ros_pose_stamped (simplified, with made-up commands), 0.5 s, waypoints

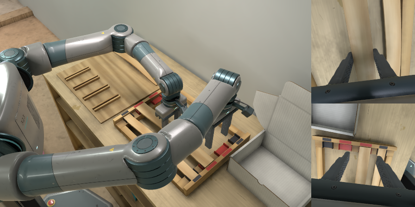R 739 -151 208, 0 0 -100, -89 -46 0, 72. L 624 38 67, 0 0 -100, -88 -47 0, 52. Base. Camera 432 -721 1033, 12 69 -72, 97 -22 -5
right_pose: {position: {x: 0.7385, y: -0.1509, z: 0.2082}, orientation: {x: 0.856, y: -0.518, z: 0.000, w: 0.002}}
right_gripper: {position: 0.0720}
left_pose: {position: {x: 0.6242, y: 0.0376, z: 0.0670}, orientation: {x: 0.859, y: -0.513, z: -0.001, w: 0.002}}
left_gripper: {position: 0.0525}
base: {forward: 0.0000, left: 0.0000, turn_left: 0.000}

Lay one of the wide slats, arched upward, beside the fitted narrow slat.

right_pose: {position: {x: 0.7384, y: -0.1509, z: 0.2083}, orientation: {x: 0.856, y: -0.518, z: 0.000, w: 0.003}}
left_pose: {position: {x: 0.6236, y: 0.0376, z: 0.0549}, orientation: {x: 0.859, y: -0.513, z: -0.001, w: 0.002}}
left_gripper: {position: 0.0421}
